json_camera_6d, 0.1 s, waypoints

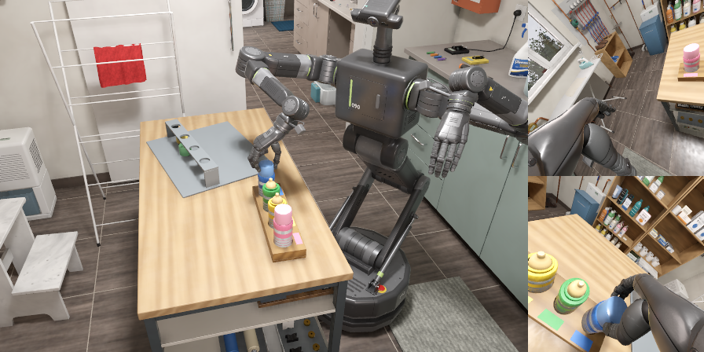R 7 -33 1491, 0 84 54, -96 14 -22, 44, tips 15 16 124, 23 74 125, 5 76 124, -10 42 56, -22 42 51. L 474 -42 1188, 1 83 55, 49 -49 72, 96, tips 15 12 123, 21 -106 124, 4 -106 125, -13 -107 122, -28 -104 102. Base. Camera 950, -2 -83 -55
{"right": {"position": [0.007, -0.033, 1.491], "rotation": [0.264, 0.519, -0.813, -0.965, 0.143, -0.221], "gripper": 0.044, "thumb": [0.015, 0.016, 0.124], "index": [0.023, 0.074, 0.125], "middle": [0.005, 0.076, 0.124], "ring": [-0.010, 0.042, 0.056], "little": [-0.022, 0.042, 0.051]}, "left": {"position": [0.474, -0.042, 1.188], "rotation": [-0.871, -0.261, 0.415, 0.490, -0.488, 0.722], "gripper": 0.096, "thumb": [0.015, 0.012, 0.123], "index": [0.021, -0.106, 0.124], "middle": [0.004, -0.106, 0.125], "ring": [-0.013, -0.107, 0.122], "little": [-0.028, -0.104, 0.102]}, "base": [0.000, 0.000, 0.000]}

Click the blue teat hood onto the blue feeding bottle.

{"right": {"position": [0.006, -0.034, 1.492], "rotation": [0.262, 0.536, -0.803, -0.965, 0.159, -0.209], "gripper": 0.047, "thumb": [0.015, 0.014, 0.124], "index": [0.024, 0.076, 0.125], "middle": [0.004, 0.078, 0.125], "ring": [-0.010, 0.043, 0.056], "little": [-0.021, 0.041, 0.051]}, "left": {"position": [0.472, -0.041, 1.187], "rotation": [-0.869, -0.263, 0.419, 0.495, -0.489, 0.718], "gripper": 0.096, "thumb": [0.015, 0.012, 0.123], "index": [0.021, -0.106, 0.124], "middle": [0.004, -0.106, 0.125], "ring": [-0.013, -0.107, 0.122], "little": [-0.028, -0.104, 0.102]}, "base": [0.000, -0.001, 0.000]}
